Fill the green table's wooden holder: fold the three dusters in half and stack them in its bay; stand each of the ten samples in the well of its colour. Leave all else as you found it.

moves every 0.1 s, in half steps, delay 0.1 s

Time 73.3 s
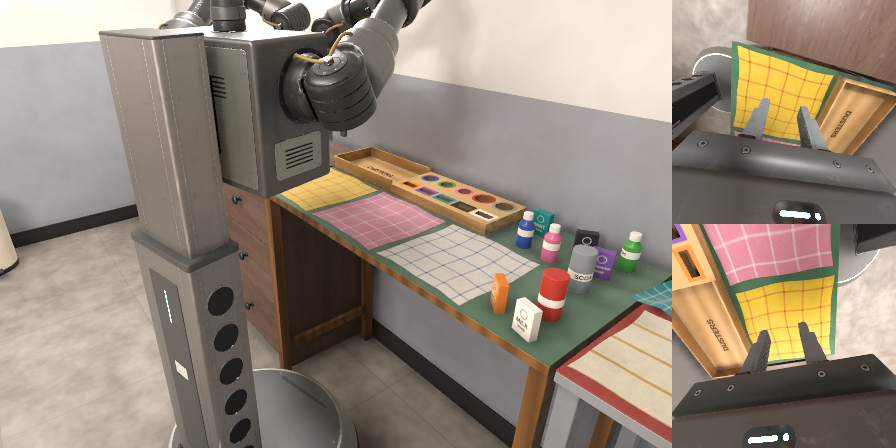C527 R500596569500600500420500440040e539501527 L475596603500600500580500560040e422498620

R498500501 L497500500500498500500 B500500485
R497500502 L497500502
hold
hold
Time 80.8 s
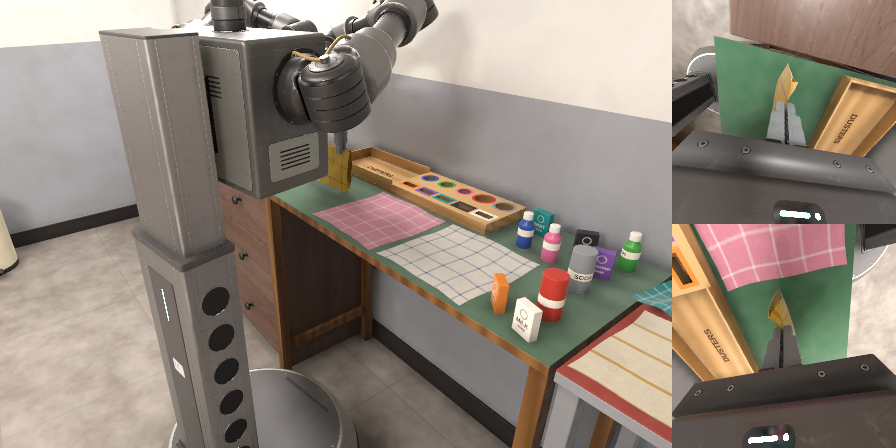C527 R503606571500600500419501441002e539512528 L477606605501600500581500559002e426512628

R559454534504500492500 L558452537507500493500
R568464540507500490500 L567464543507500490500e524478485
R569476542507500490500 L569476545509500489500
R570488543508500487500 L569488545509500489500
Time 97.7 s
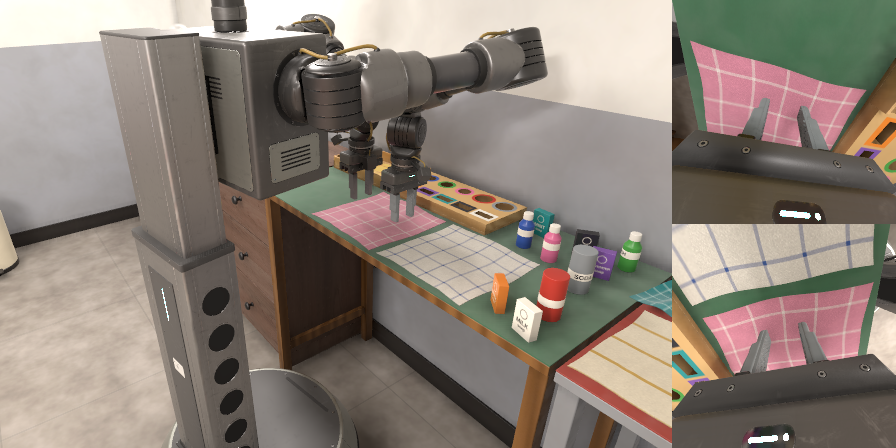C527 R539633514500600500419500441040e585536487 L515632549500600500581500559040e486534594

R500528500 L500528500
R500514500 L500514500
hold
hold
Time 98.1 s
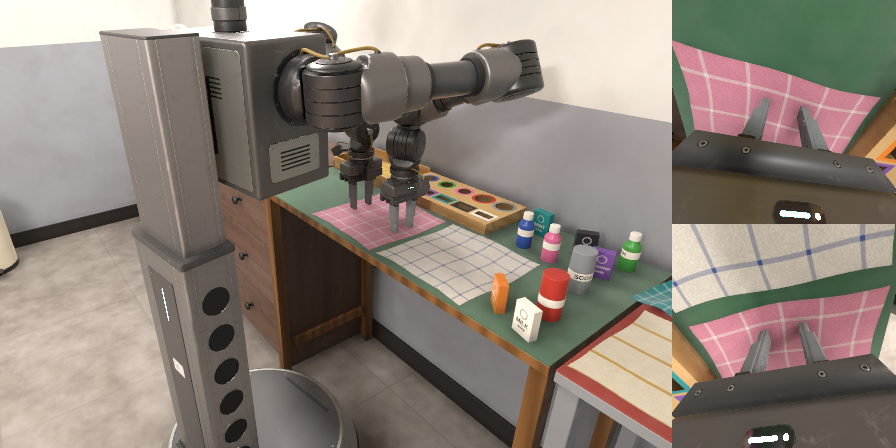C527 R539639514500600499419500441040e585541487 L515639549500600500581500559040e486538593

hold
hold
hold
L498500504
hold
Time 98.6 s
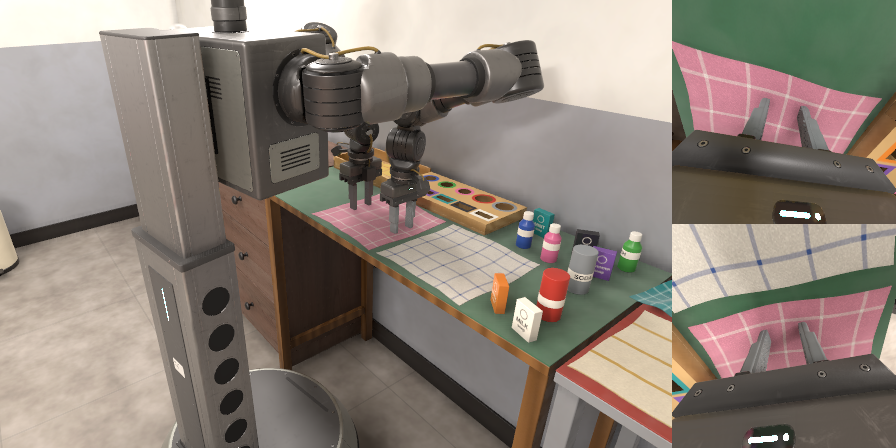C527 R539639514500600500419500441040e585541487 L515639549500600500581500559040e486538593

hold
hold
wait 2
R500502500 L499504498
R500504500
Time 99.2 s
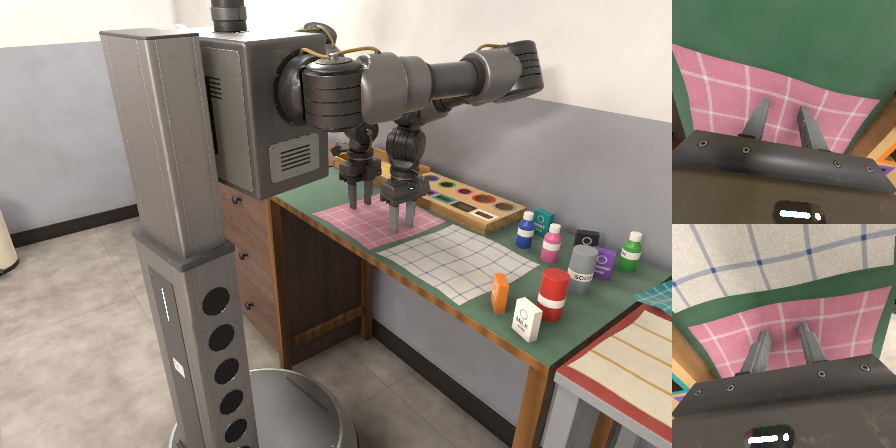C527 R539639514500600500419500441040e585541487 L515639549500600500581500559040e486538594

R500506500 L500506500
R500506500 L500506500
L500508500
hold
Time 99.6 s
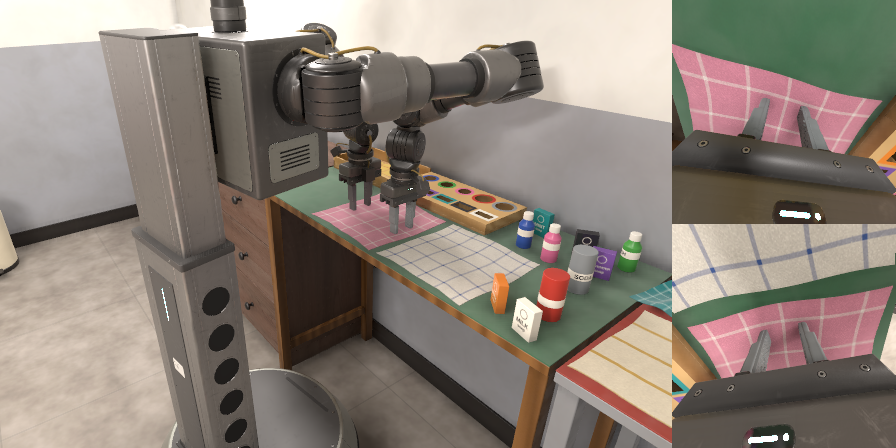C527 R539639514500600500419500441040e585541487 L515639549500600500581500559040e486539593

L500506500
R500506500500500500495 L500506500500500500495
R500504500 L500504500
hold
hold
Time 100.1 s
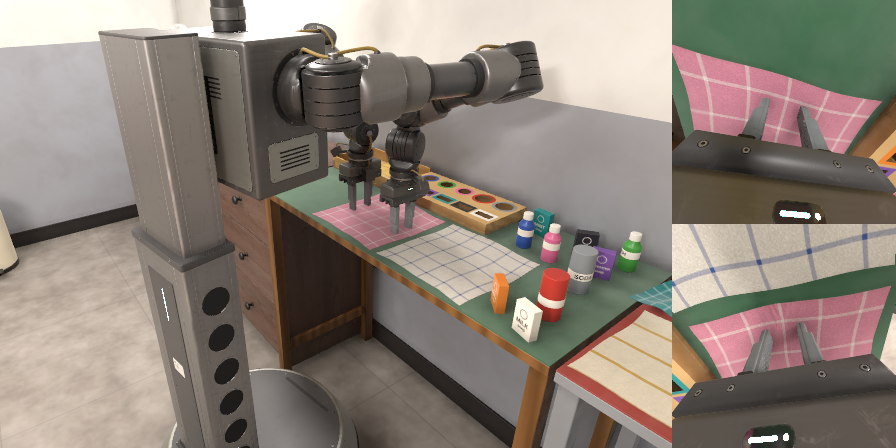C527 R539639514500600500419500441035e585541487 L515639549500600500581500559037e486539593

hold
L501506502
R500506500500500500494 L501506502500500500494
hold
R500504500 L501504502
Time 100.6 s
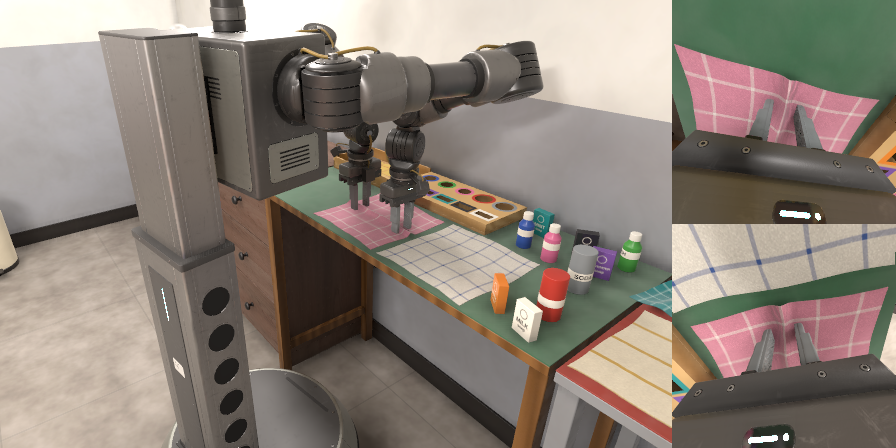C527 R539639514500600500419500441030e585541487 L515639549500600500581500559030e486539593

hold
R500506500500500500495 L500506500500500500495
hold
R500504500 L500504500
hold
R500506500500500500495 L500506500500500500495
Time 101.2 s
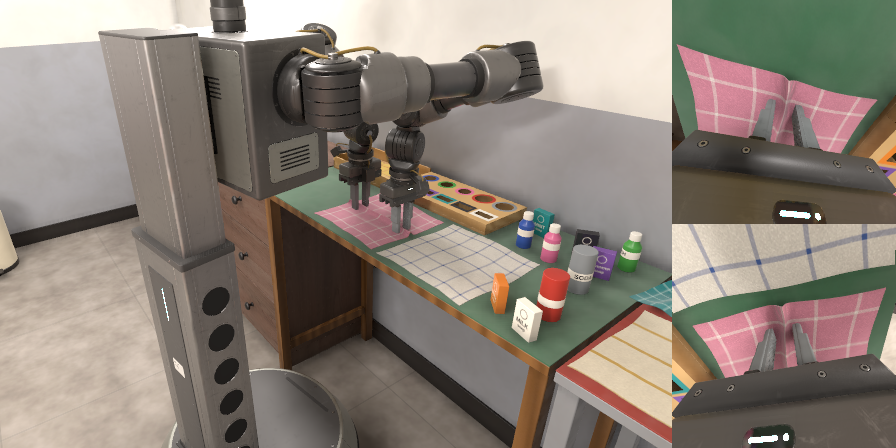C527 R539639514500600500419500441025e585541487 L515639549500600500581500559025e486539593

hold
R500504500
hold
R500506500498500501495 L500504500500500500495
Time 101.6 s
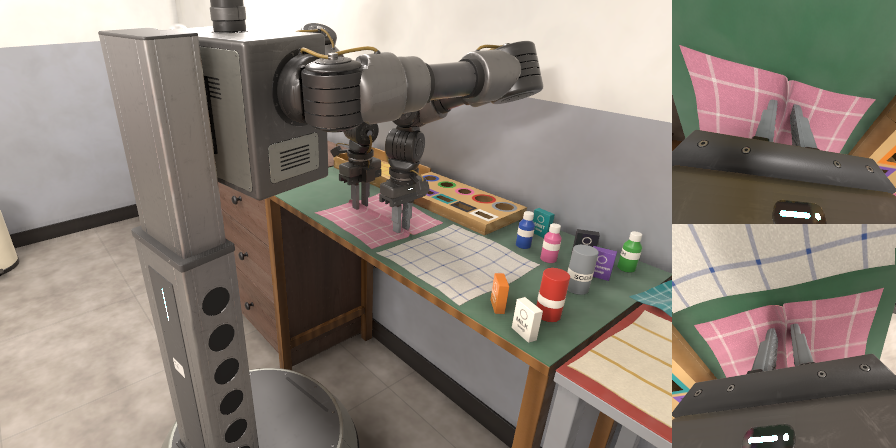C527 R539639514500600500419500441020e585541487 L515639549500600500581500559020e486539593

hold
hold
R502504499 L501506502
hold
L501506502500500500497
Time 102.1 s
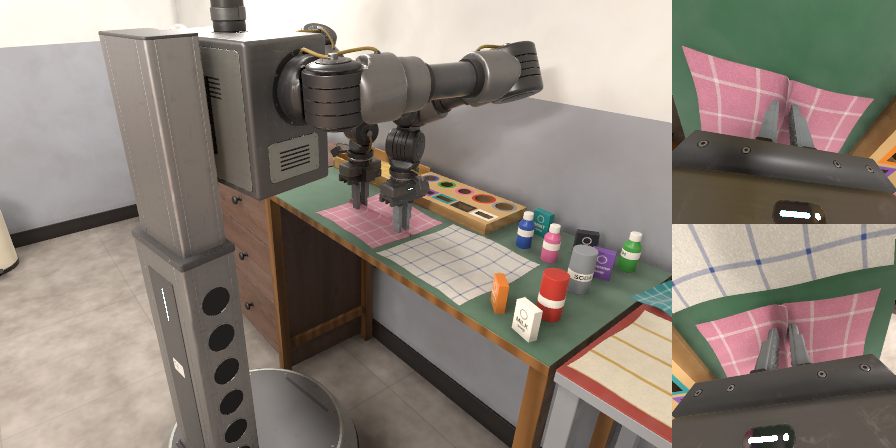C527 R539639514500600500419500441015e585541487 L515639549500600500581500559016e486539593

R500506500500500500495 L501504502500500500495
hold
L500506500500500500497
hold
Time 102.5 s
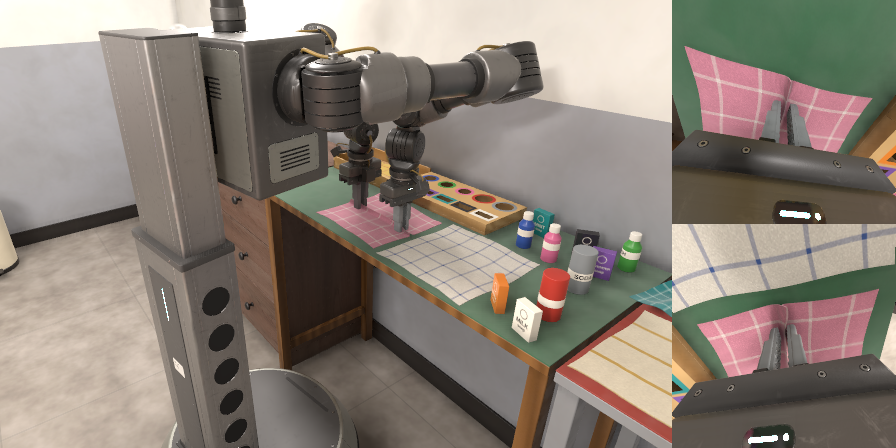C527 R539639514500600500419500441011e585541487 L515639549500600500581500559006e486539593

R502504499500500500497 L500506500500500500497
R502506499500500500497
R502506499500500500497 L501504502500500500505
hold
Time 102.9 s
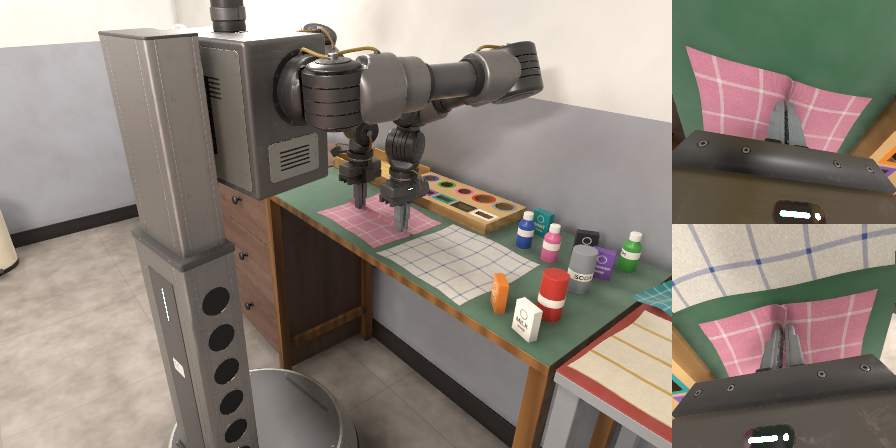C527 R539639514500600500419500441006e585541487 L515639549500600500581500559002e486539593

L501506502
R503504500500500500505
R503504500500500500495 L501506502500500500495
R503506500
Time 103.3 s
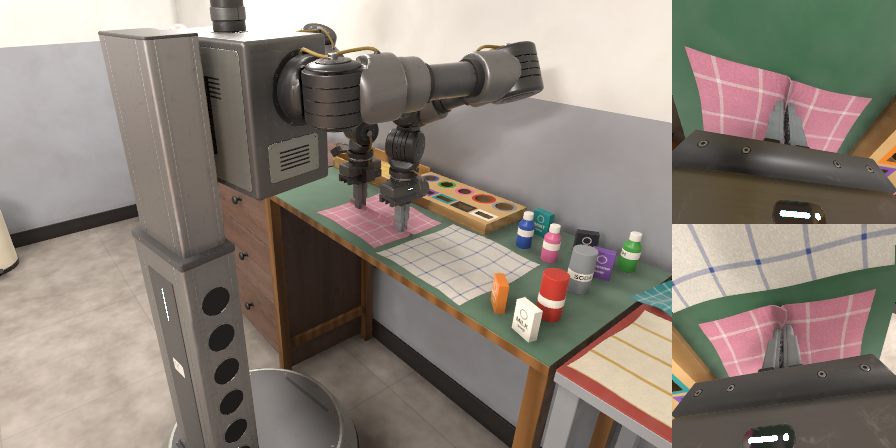C527 R539639514500600500419500441004e585542487 L515639549500600500581500559004e486539593

R500506500
hold
hold
R500506500498500501500
L498504501
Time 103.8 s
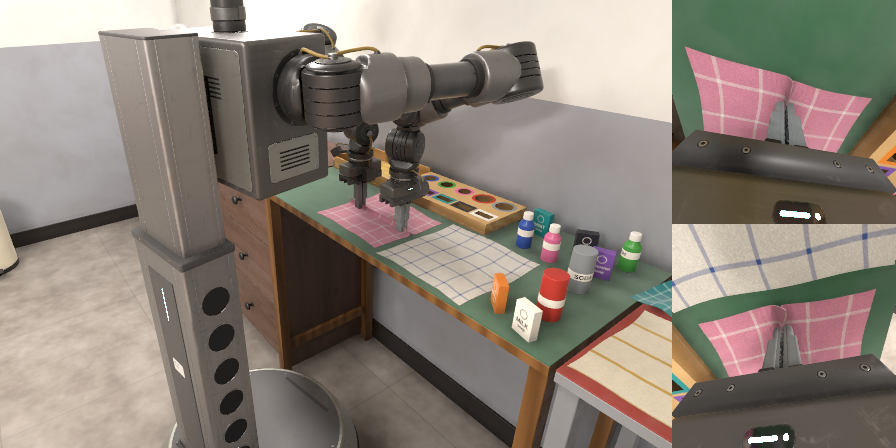C527 R539639514500600500419501441002e585542487 L515639549500600500581500559002e486539593

R500504500
hold
hold
R500494500 L501496502
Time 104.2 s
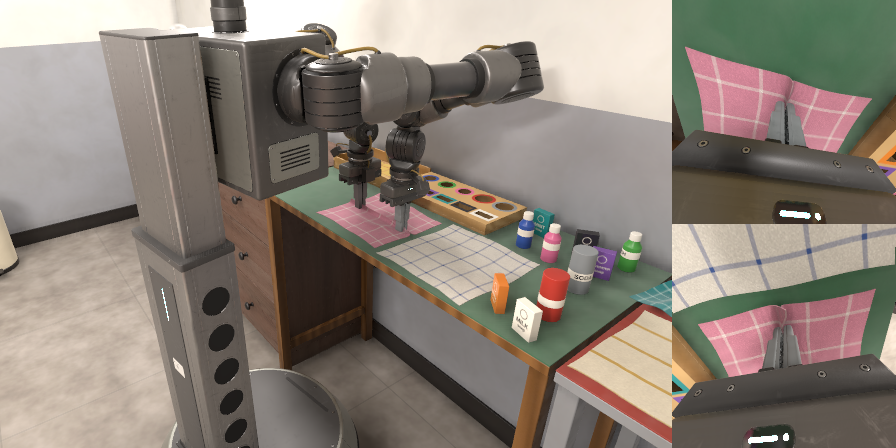C527 R539639514500600500419500441002e585541487 L515639549500600500581500559002e486539593

R500484500 L500484500
R500468500 L500466500
R500454500 L500454500
R499446498 L500446500
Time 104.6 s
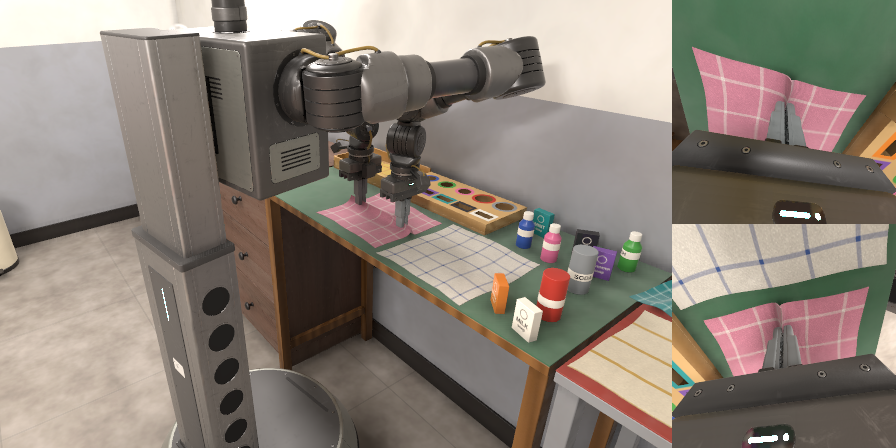C527 R539635514500600500419500441002e585539487 L515635549500600500581500559002e486537594

R500444500 L500444500
R500444500 L500442500
R501442502 L498442501
R502438503 L500438503
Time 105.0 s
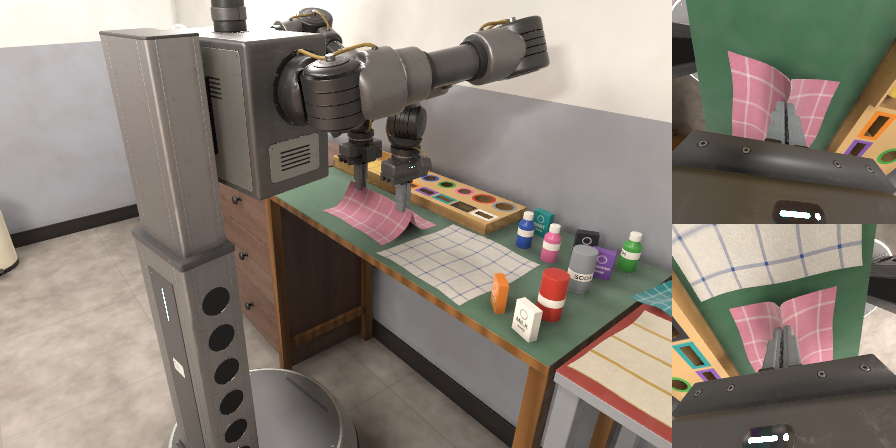C527 R539624514500600500419500441002e585530485 L515624549500600500581500559002e484529594

R502438506e494440487 L499436506e486446500
R503438508e491440487 L502438506
R504440512 L501440509
R505442521 L500442517
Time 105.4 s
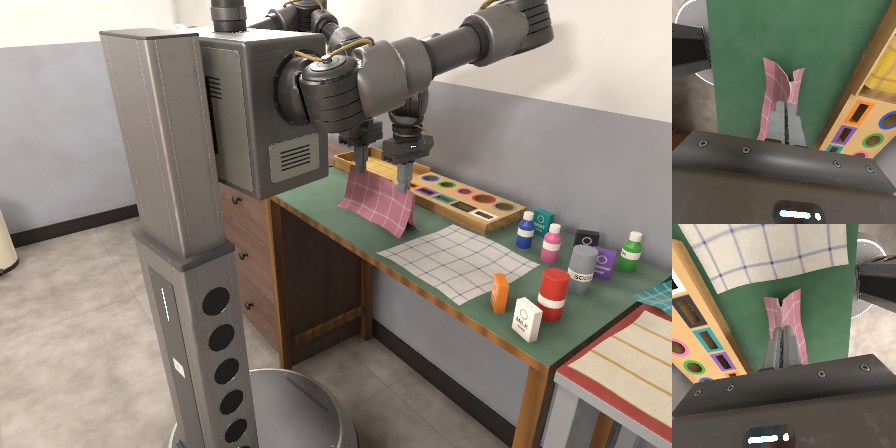C527 R540612515500600500419500441002e584519483 L515612550500600500581500559002e482519595

R506444535502500499500 L500444532502500499500
R505446558504500495500 L502446558503500498500
R504448581504500492500 L504450581505500494500
R501458598506500491500e457460553 L504458598506500491500
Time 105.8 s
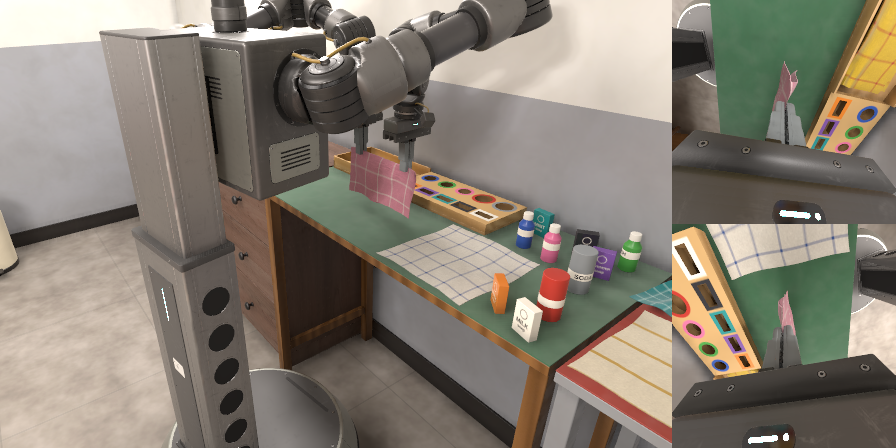C527 R541601523502600501419502441002e581510483 L516601558501600501581498559002e476511598

R501468605506500491500e446454558 L501468605506500491500
R503480604507500490500e445464561 L502480606506500491500
R503490601507500490500e448482562 L504490603509500491500
R501498602510500490500e454500562 L503498604509500491500
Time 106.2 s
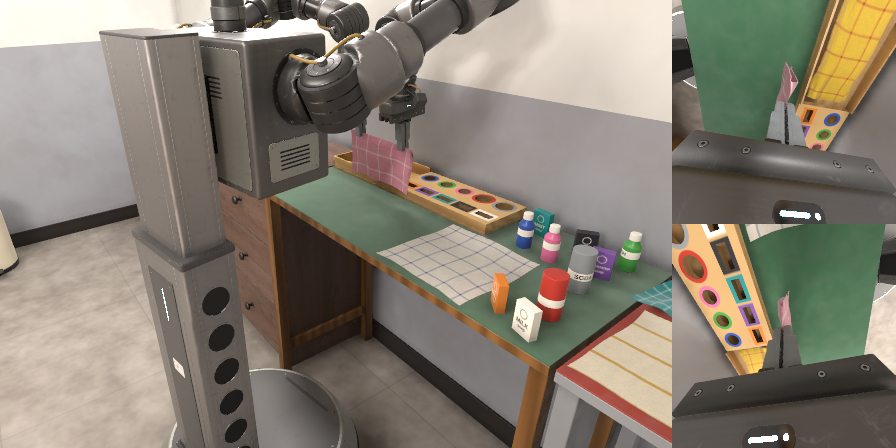C527 R541595543508600505419509441002e572502494 L516596578508600505581491559002e465507607

R504500605510500490500e450506565 L503500604509500489500
R503500608509500489500 L503498608509500489500
R503500608509500489500 L502500606509500489500
R507500603509500489500 L505498604509500489500
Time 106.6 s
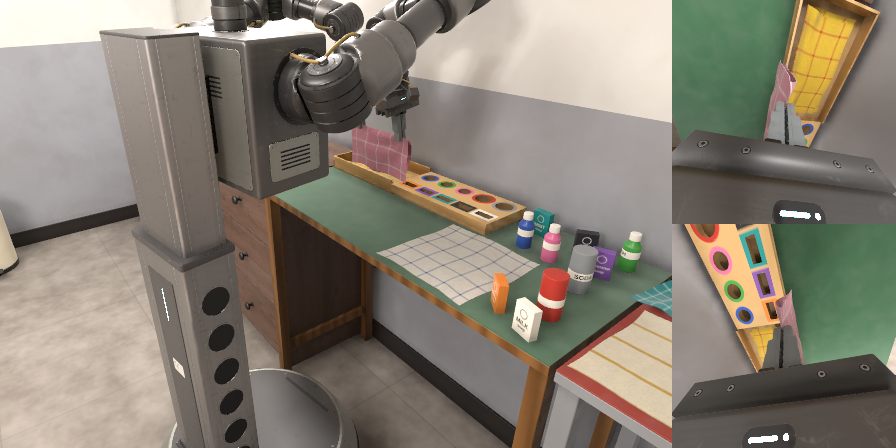C527 R542595563514599510420517442002e562502506 L517595598514599510580483558002e456507614

R511500595511500487500 L510498596509500489500e462506522
R517502586511500487500 L515500587511500487500e470504516
R520504579511500485500 L520502579512500486500
R522506575511500485500 L521504574511498485500
